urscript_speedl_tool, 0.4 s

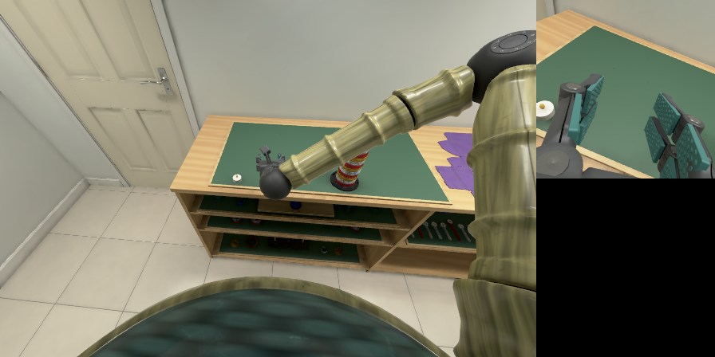R 7 523 561, -5 47 88, 100 0 6, 60. Base. Camera 688, 0 74 67, 100 0 0

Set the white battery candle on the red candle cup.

speedl(in_tool([-0.077, -0.212, 0.091, -0.09, -0.01, 0.04]), a=5)
rq_move(118)
set_base([0.000, 0.000, 0.000])
